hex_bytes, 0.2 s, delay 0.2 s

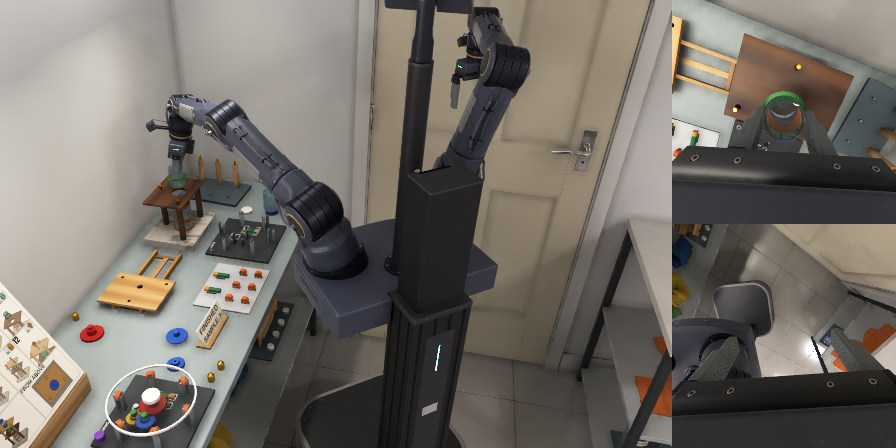R 396 656 1615, 0 100 0, 90 0 44, 110. L -487 928 1667, -21 98 -1, -4 0 100, 46. Base. Camera 1165, 1 56 83, 100 -2 0

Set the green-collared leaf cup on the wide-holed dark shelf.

8008008008008008000007E380488280D818803A2D800800800
